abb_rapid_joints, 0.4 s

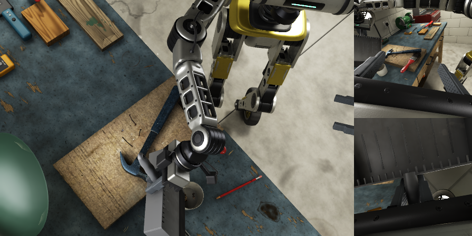R joints 105 29 -101 45 -115 84 -67, 667 -399 279, 36 -51 -78, 91 -1 42, 22. L joints 55 39 -31 92 -49 83 -79, 431 93 312, -23 -95 -21, -86 30 -40, 110. Torso joints 440. Camera 888 -465 1330, -36 11 -93, -6 99 14
T_ROB_R: MoveAbsJ [105.3,28.8,-100.9,44.6,-114.6,83.6,-67.2], vmax, fine, tool0;
T_ROB_R: g_MoveTo 21.8;
T_ROB_L: MoveAbsJ [55.2,39.2,-31.4,92.5,-49.4,82.6,-79.2], vmax, fine, tool0;
T_ROB_L: g_MoveTo 110.0;
Set_torso [440.4];

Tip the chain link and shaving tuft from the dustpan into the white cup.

T_ROB_R: MoveAbsJ [105.4,29.1,-100.8,45.3,-114.7,83.5,-66.7], vmax, fine, tool0;
T_ROB_R: g_MoveTo 0.1;
T_ROB_L: MoveAbsJ [55.2,39.3,-31.3,92.6,-49.4,82.6,-79.2], vmax, fine, tool0;
